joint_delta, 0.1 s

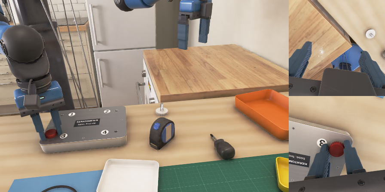R joints -1 9 86 0 -96 -168, 495 -210 50, 0 0 -100, -20 -98 0, 29. L joints 3 29 86 0 -115 -3, 589 246 205, 0 0 -100, 0 -100 0, 94. Torso joints 817. Base. Camera 984 -314 371, -67 58 -47, 67 74 -4

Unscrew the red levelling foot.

R500500501500499502515 B500500500
